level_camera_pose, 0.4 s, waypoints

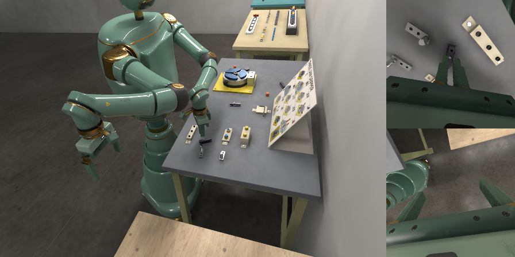R -326 531 521, 0 100 0, -31 0 -95, 110. L -31 740 873, 0 100 0, -23 0 97, 11. Base. Camera 805, -6 63 77, 100 10 0
R419633380500600500469500405110 L492685468500600500477500597011 B500500500

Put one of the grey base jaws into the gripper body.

L494694469500600499477501597011
